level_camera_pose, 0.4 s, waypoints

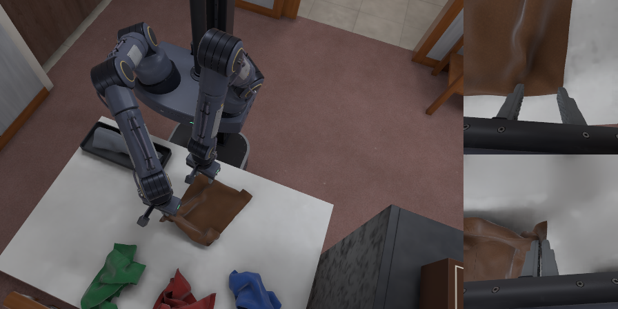R -169 1063 348, 0 100 0, -93 0 37, 3. L -50 1100 495, 0 100 0, -86 0 52, 48. Base. Camera 1940, 4 88 47, 100 -5 0
R458766337500600500407500537003 L488775374500600500414500552048 B500500500

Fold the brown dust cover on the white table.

R458766337500600500407500537000 L488778374500600500414500552048
